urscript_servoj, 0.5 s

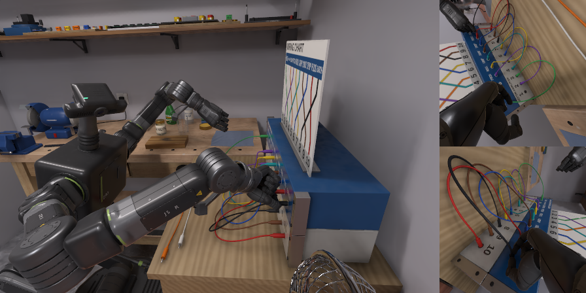R joints 125 46 -93 77 111 -51 -84, 708 -219 142, 79 -8 -61, -2 99 -16, 1, tips 17 36 107, 18 57 109, 7 46 63, -11 43 55, -22 42 51. L joints 153 48 -104 113 82 -77 -16, 541 228 195, 56 61 -56, -54 78 31, 12, tips 18 -27 107, 17 -66 108, 7 -44 74, -10 -40 66, -22 -39 60. Torso joints 136. Base. Camera 612 -694 513, -9 91 -41, 100 8 -4
servoj([2.1846, 0.7953, -1.6276, 1.3380, 1.9336, -0.8886, -1.4592]) # right
rq_move(253) # right
set_thumb([0.017, 0.036, 0.107]) # right
set_index([0.018, 0.057, 0.109]) # right
set_middle([0.007, 0.046, 0.063]) # right
set_ring([-0.011, 0.043, 0.055]) # right
set_little([-0.022, 0.042, 0.051]) # right
servoj([2.6618, 0.8342, -1.8211, 1.9728, 1.4260, -1.3448, -0.2822]) # left
rq_move(222) # left
set_thumb([0.018, -0.027, 0.107]) # left
set_index([0.017, -0.066, 0.108]) # left
set_middle([0.007, -0.044, 0.074]) # left
set_ring([-0.010, -0.040, 0.066]) # left
set_little([-0.022, -0.039, 0.060]) # left
set_torso([0.136])
set_base([0.000, 0.000, 0.0000])

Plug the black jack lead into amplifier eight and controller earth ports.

servoj([2.1885, 0.8005, -1.6274, 1.3467, 1.9326, -0.8903, -1.4538]) # right
rq_move(248) # right
set_thumb([0.017, 0.035, 0.107]) # right
set_index([0.018, 0.059, 0.109]) # right
set_little([-0.022, 0.041, 0.051]) # right
servoj([2.6621, 0.8348, -1.8211, 1.9741, 1.4258, -1.3449, -0.2813]) # left
set_little([-0.021, -0.039, 0.060]) # left
set_base([0.000, 0.000, -0.0002])
